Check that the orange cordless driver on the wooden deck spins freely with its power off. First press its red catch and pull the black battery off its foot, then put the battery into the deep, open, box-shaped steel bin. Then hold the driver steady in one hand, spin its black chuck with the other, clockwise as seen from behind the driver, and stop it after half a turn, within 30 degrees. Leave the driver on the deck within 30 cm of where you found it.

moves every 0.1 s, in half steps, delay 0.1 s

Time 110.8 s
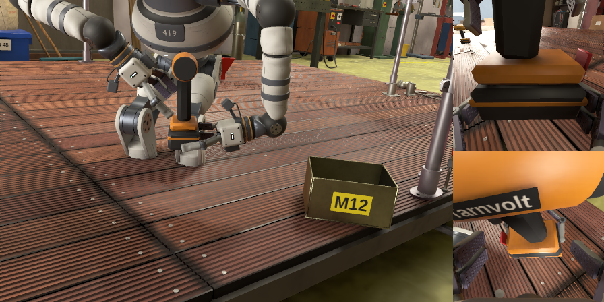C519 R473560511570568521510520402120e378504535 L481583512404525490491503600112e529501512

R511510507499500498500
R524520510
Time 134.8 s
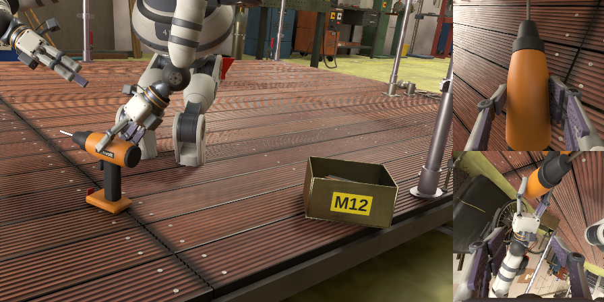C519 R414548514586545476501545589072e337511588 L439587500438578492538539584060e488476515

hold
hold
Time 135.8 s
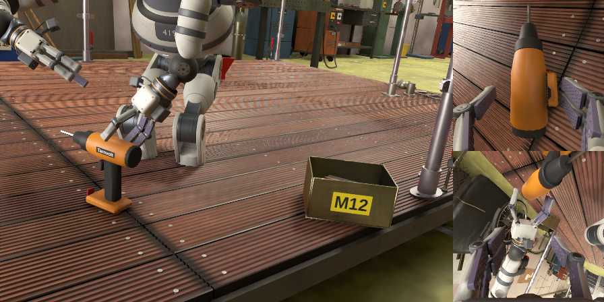C519 R414548514586545476501545589072e337511588 L445580501439578492538539584097e491469515

L542448507
L522472503
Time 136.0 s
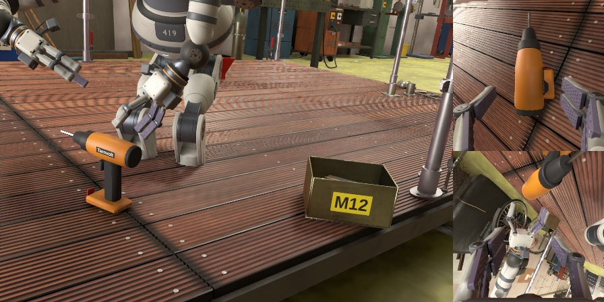C519 R414548514586545476501545589072e337511588 L452571502439578491538539584096e498458517

L508488502
hold
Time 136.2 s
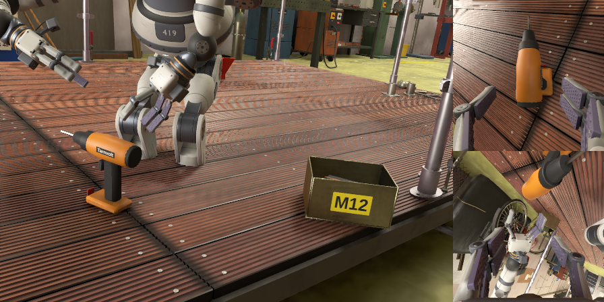C519 R414548514586545476501545589072e337511588 L454569502439578492538539584096e498457517

L500500500
hold
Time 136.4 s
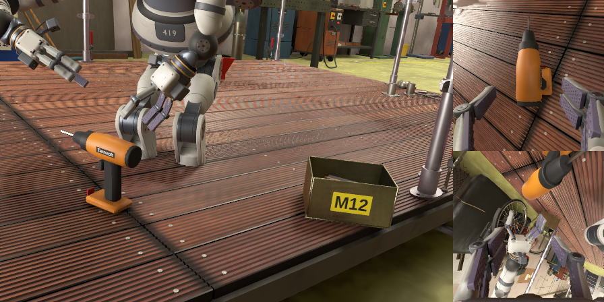C519 R414548514586545476501545589072e337511588 L454568502439578492538538584096e499457517

hold
hold
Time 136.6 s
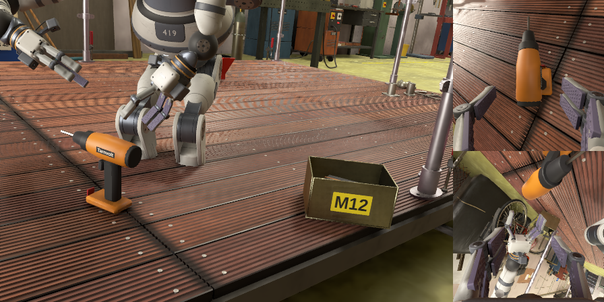C519 R414548514586545476501545589072e337511588 L454568502439578492538538584096e499457517

hold
hold
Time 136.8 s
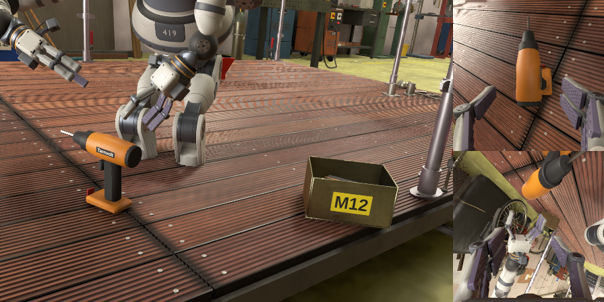C519 R414548514586545476501545589072e337511588 L454568502439578492538538584096e499457517

hold
hold
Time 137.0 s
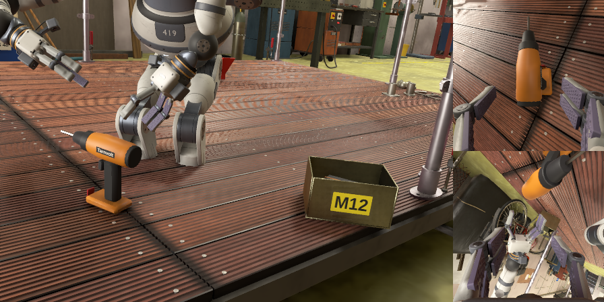C519 R414548514586545476501545589072e337511588 L454568502439578492538538584096e499457517

done
